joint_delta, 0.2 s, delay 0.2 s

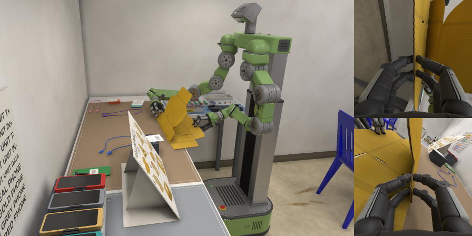R joints 22 19 29 41 134 -152 20, 537 -153 842, -6 95 -30, 81 22 55, 0, tips 19 -7 143, 18 6 141, -18 4 143, -18 -8 145. L joints -83 -56 46 102 -36 -102 -63, 334 20 817, 93 -1 -38, 38 0 93, 0, tips 19 11 144, 18 -2 144, -18 -1 143, -18 12 145. Torso joints 615. Base. Camera 780 1527 1464, -20 -91 -35, -98 20 3

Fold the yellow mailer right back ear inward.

R464521518525506390492500t500515492i500477488m500478486r500533477 L500492513491500503500500t500479489i500530478m500527481r500470483 T501 B500500500
